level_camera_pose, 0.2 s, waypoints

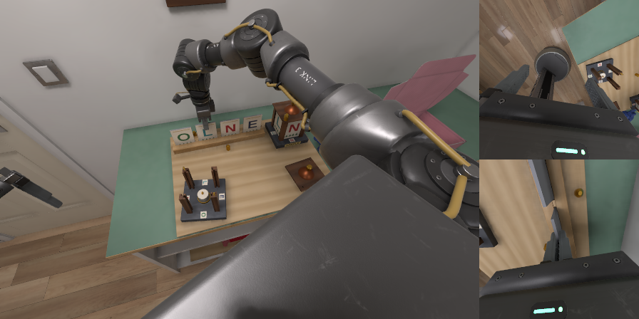R -139 548 577, 0 100 0, -25 0 97, 4. L -340 297 80, 0 100 0, 45 0 89, 110. Base. Head -36 53. Camera 659, 0 80 60, 100 0 0
R465637394500600500475500597004 L415574270500600500545500589110 B500500500 E500500

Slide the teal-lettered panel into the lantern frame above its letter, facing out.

R465636394500600500475500597000
